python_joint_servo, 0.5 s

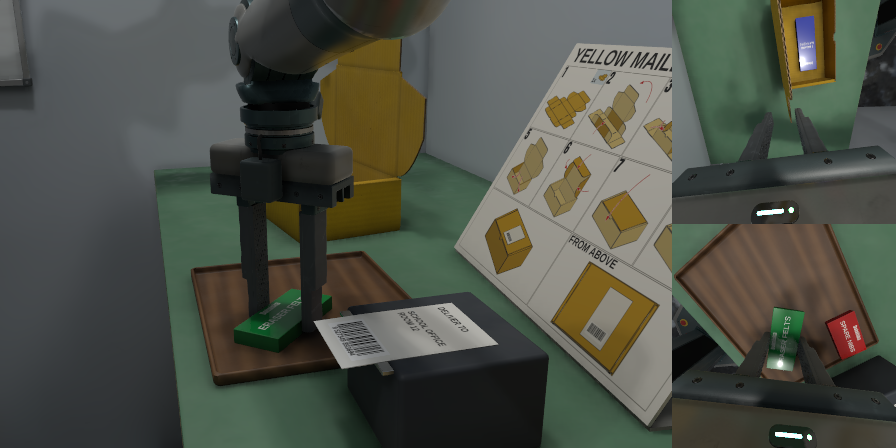R joints 52 50 -92 123 52 -78 46, 404 -236 19, 0 0 -100, 52 -85 0, 48. L joints 77 21 -67 58 71 -102 -66, 758 214 247, -7 1 -100, -99 15 8, 39. Torso joints 836. Base. Camera 118 -777 290, 52 81 -29, 84 -54 -1
right.servo_j([0.911, 0.878, -1.609, 2.155, 0.906, -1.368, 0.811])
right.gripper.move(0.048)
left.servo_j([1.338, 0.366, -1.161, 1.005, 1.237, -1.785, -1.149])
left.gripper.move(0.039)
torso.move(0.836)
base.move(0.000, 0.000, 0.000)

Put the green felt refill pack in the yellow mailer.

right.servo_j([1.019, 0.886, -1.559, 2.267, 1.035, -1.481, 0.833])
right.gripper.move(0.046)
left.servo_j([1.337, 0.366, -1.162, 1.004, 1.236, -1.784, -1.150])
